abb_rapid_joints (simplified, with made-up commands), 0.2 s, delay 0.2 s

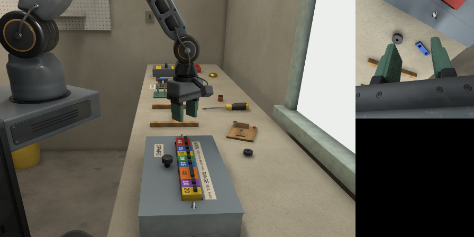R joints 57 34 116 -1 30 50, 279 -341 119, -1 0 -100, -96 28 0, 46. Torso joints 577. Base. Camera -383 -715 404, 80 48 -37, 52 -86 1
MoveAbsJ [57.1,34.1,115.8,-0.7,30.2,49.5], v10, fine, tool0;
g_MoveTo 46.0;
Set_torso [576.7];
Set_base [0.0,0.0,0.0];

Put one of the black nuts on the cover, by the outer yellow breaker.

MoveAbsJ [51.6,36.3,112.7,-0.1,31.1,84.3], v150, fine, tool0;
